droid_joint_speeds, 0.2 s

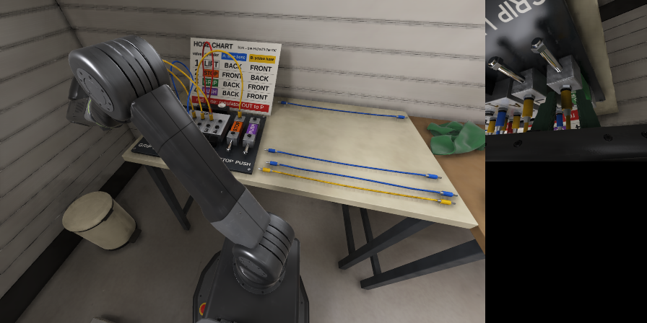R joints -72 46 64 -41 76 105, 427 519 78, 59 -22 -77, 34 94 0, 26. Torso joints 287. Base. Head 13 48. Camera -93 20 506, 65 15 -74, 23 -97 0

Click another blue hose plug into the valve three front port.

[-0.10, -0.08, 0.02, 0.04, 0.07, 0.05, 0.76, 0.000, 0.000, 0.000, 0.00, 0.00, 0.00]
